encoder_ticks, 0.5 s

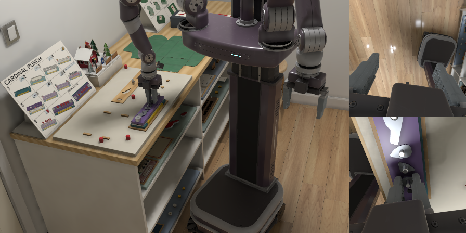R joints 34 38 58 101 0 -16 -49, 238 -308 69, 0 0 -100, 26 -97 0, 18. L joints 38 20 16 102 0 42 -38, 364 424 340, 0 0 -100, 0 -100 0, 94. Torso joints 862. Base. Camera 1393 782 1048, -63 -53 -56, -60 80 -7
2436,2476,2703,3192,2047,1866,1489,18,2479,2281,2225,3209,2048,2526,1617,94,862,0,0,2048

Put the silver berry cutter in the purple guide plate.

2484,2419,2689,3240,2047,1889,1440,21,2479,2280,2225,3210,2048,2526,1617,94,862,0,0,2048
